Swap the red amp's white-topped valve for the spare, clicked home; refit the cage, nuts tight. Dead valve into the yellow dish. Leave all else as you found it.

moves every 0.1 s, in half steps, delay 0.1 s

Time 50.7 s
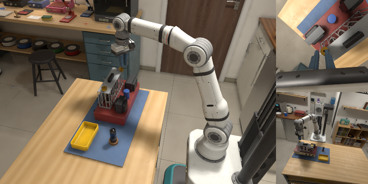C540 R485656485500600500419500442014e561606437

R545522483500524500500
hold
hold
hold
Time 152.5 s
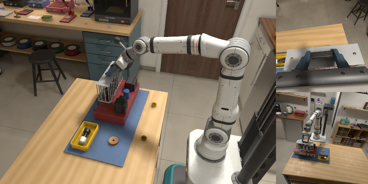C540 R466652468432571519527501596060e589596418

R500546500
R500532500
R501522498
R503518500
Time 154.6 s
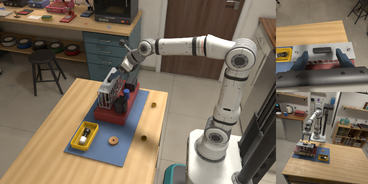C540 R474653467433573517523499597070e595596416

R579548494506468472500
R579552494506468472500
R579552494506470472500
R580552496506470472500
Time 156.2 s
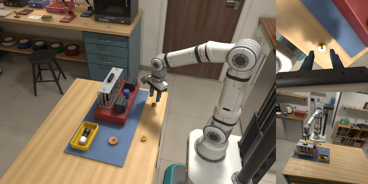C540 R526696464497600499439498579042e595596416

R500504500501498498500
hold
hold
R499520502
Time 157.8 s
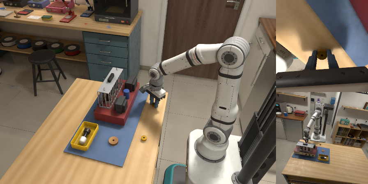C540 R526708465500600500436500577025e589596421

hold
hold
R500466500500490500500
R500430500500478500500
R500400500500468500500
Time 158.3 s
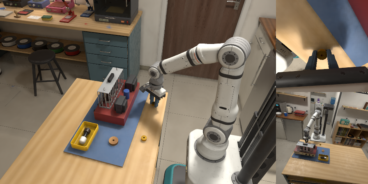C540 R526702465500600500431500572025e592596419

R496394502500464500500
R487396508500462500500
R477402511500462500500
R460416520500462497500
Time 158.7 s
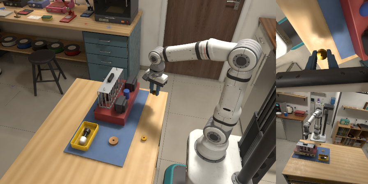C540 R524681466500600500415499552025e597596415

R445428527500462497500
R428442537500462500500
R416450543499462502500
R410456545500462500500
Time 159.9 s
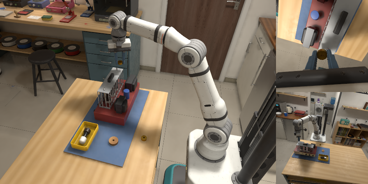C540 R477652488501600500402501481025e557609439

R485494507502494501500
hold
hold
hold
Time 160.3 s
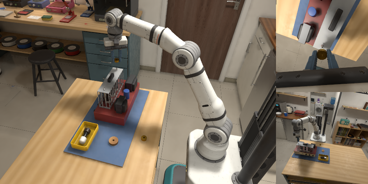C540 R474651489500600501403500476025e551612442

hold
R500522500
R500546500
R498554499
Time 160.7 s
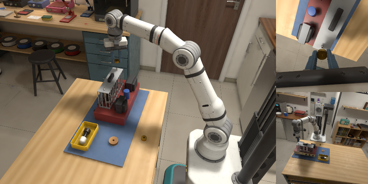C540 R474654490500600500403500477025e552612442

R498540499
R500528500
R500522500
R500514500
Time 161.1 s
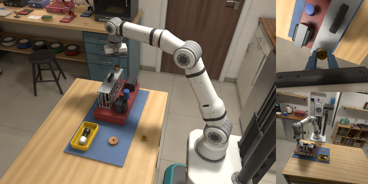C540 R474662489500600500403500477025e553611441

R500504500
hold
hold
R500502500500544500500
R500502500500590500500
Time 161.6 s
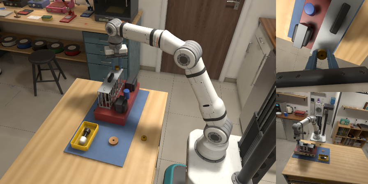C540 R474663489500600500403500477025e553611441

R500502500500616500500
R500502500500618500500
R500502500500618500500
R500502500502620501500
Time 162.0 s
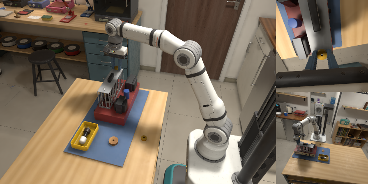C540 R474663489500600500410500543025e553611441

R500502500502620501500
R500502500502620501500
R500502500502618501500
R500502500502618501500
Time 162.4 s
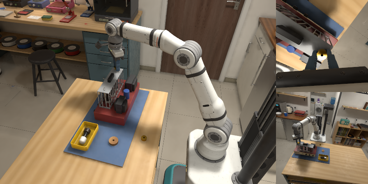C540 R474663489500600500479500598025e553611441

R500502500502620501500
R500502500502620501500
R500502500502620501500
R500502500500618500500
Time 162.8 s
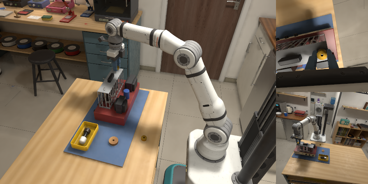C540 R474663489500600500556500583025e553611441

R500502500500618500500
R500502500500618500500
R500502500502620501500
R500502500502620501500
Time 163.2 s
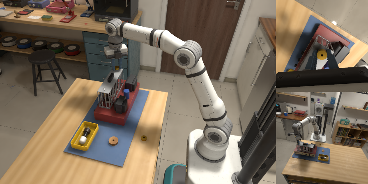C540 R474663489500600500596500527025e553611441

R500502500500620500500
R500502500500618500500
R500502500500618500500
R500502500500618500500
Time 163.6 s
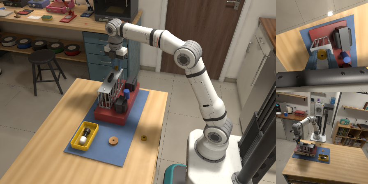C540 R474663489500600500585500448025e553611441

R500500500500618500500
R500500500500618500500
R500500500502618501500
R500502500502610501510
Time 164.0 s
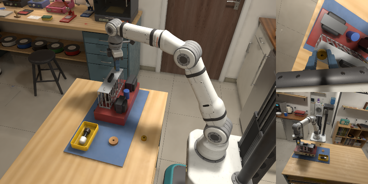C540 R474663489500600500521500402025e553611441

R500502500500574500509
hold
hold
R500498500502492501500
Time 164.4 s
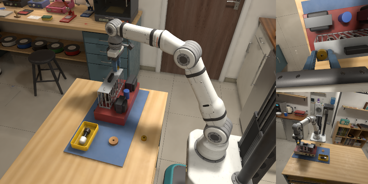C540 R474663489500600499469499405034e553611441

R500498500500454500500
R500498500500410500500
R500500500500384500500
R500500500500380500500
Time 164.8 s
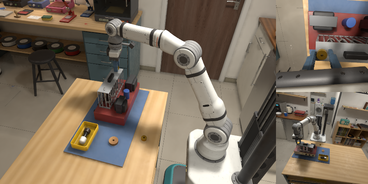C540 R474663489500600500498500400034e553611441

R500500500500380500500
R500500500500380500500
R502498501500378500500
R503498500500378500500
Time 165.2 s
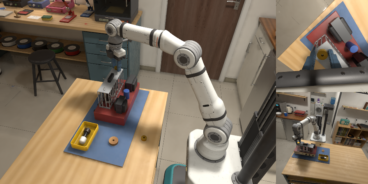C540 R474663489500600500572500431034e553611441

R500500500500380497500
R500500500501380498500
R500500500500380500500
R500500500500378500500
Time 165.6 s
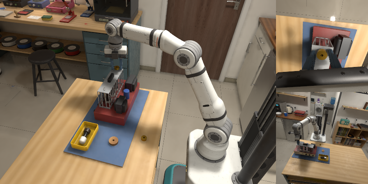C540 R474663489500600500600500507034e553611441

R500500500498378499500
R498500499498378499500
R500500500498380499500
R503498500500380500500
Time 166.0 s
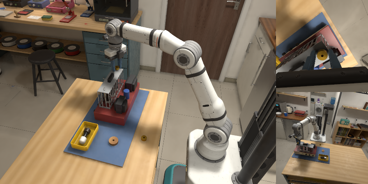C540 R474663489500600500562500579034e553611441

R500500500500380500500
R500498500500380500500
R500500500500380500500
R500500500500378500500
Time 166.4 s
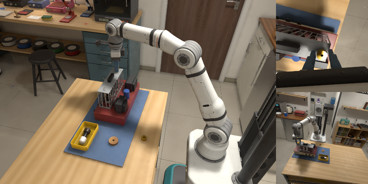C540 R474663489500600500474500596034e553611441

R500500500500378500500
R500500500500380500500
R500500500500380500500
R502498501500380500500
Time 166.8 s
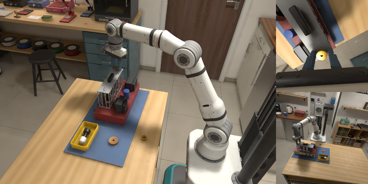C540 R474663489500600500416500554034e553611441

R502498501500378500500
R500500500500378500500
R501500498500380500500
R500500500500388500500
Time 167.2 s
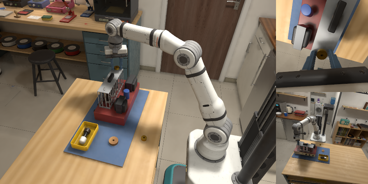C540 R474663490500600500407500464034e553611441

R500500500500426500500
R500500500500468500500
hold
R500498500500500500480
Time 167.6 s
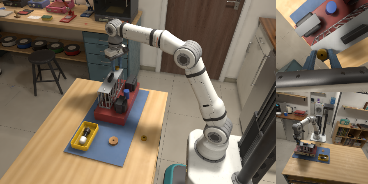C540 R474663489500600500430500428034e553611441

hold
R500500500
hold
hold
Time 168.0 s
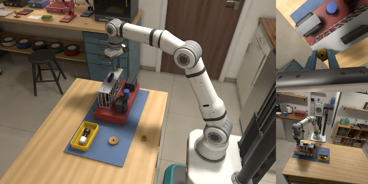C540 R474663490500600500430500428027e553611441

hold
R501500498500546500500
R501500498500592500500
R501500498500618500500
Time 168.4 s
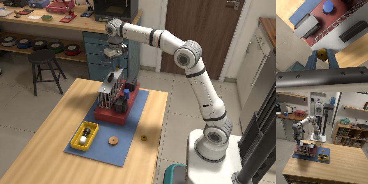C540 R474663490500600500418500443027e553611441

R501500498500622500500
R501500498500622500500
R498500499500622500500
R498500499500622500500
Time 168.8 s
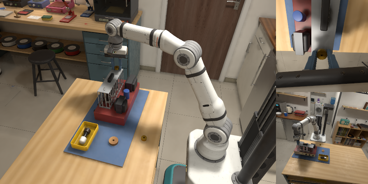C540 R474663490500600500402500521027e553611441

R498500499502622501500
R498500499502622501500
R498500499502622501500
R498500499502622501500
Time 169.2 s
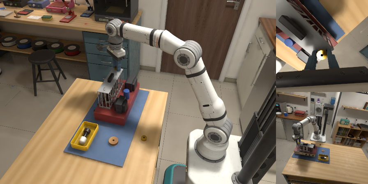C540 R474663489500600500450500587027e553611441

R497500500502620501500
R497500500502620501500
R497500500502620501500
R497500500502622501500
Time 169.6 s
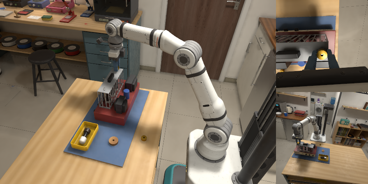C540 R474663489500600500530500595027e553611441

R499500502502622501500
R499500502502622501500
R499500502503622500500
R499500502503622500500
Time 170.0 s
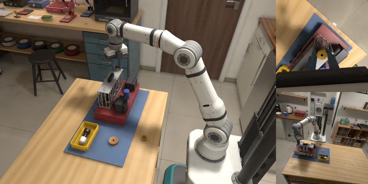C540 R474663489500600499591500541027e553611441

R499500502502620501500
R499500502500620500500
R500500503500620500500
R500500503502622501500
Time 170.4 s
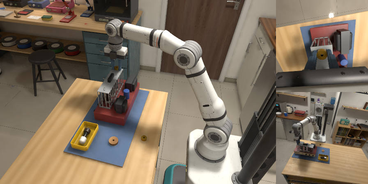C540 R474663489500600500587500451027e553611441

R500500503502622501500
R502500501500622500500
R502500501500620500500
R502500501503620500500
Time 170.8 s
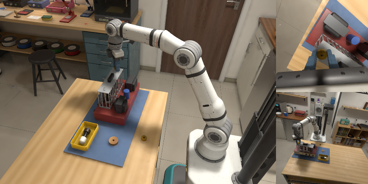C540 R474663489500600499522500403027e553611441

R502500501503614500510
R502500501500576500507
R500500500500532500500
hold
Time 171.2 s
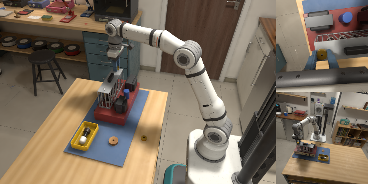C540 R474663489500600500469500405027e553611441

hold
hold
hold
hold
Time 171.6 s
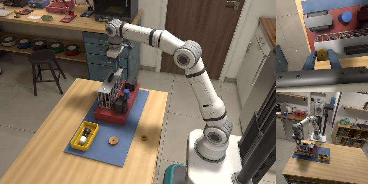C540 R474663489500600500469500405034e553611441

R500498500500492500500
R502498501500454500500
R502500501500412500500
R500500500500386500500
R501500498500380500500
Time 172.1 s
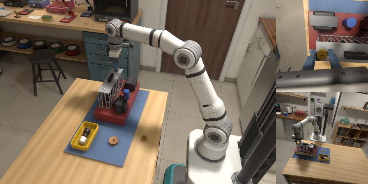C540 R474663490500600500508500400034e553611441

R501500498500378500500
R500500500500378500500
R500500500498380499500
R500500500498380499500
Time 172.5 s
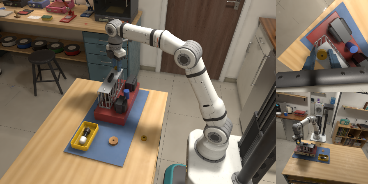C540 R474663489500600500572500431034e553611441

R500498500500380500500
R500498500500378500500
R500500500500378500500
R500500500498380499500
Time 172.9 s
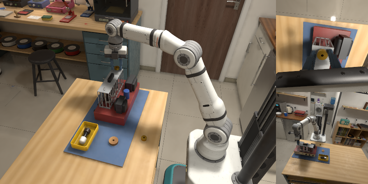C540 R474663489500600500600500507034e553611441

R502500501500380500500
R500500500500380500500
R501500498500378500500
R501500498501378498500
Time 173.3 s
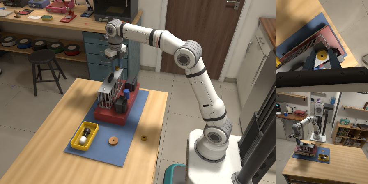C540 R474663490500600500554500584034e553611441

R500500500500380500500
R500498500500380500500
R500500500498380499500
R500500500501378498500
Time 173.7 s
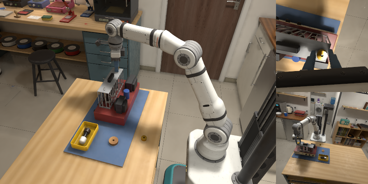C540 R474663489500600500484500599034e553611441

R500500500500378500500
R500498500500380500500
R502498501500380500500
R500500500500380500500
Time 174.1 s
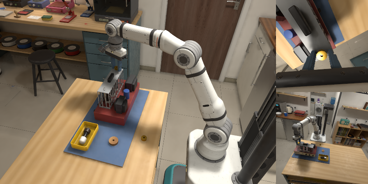C540 R474663489500600500411500545034e553611441

R500500500500378500500
R500500500500378500500
R500500500500380500500
R503500500500388500500
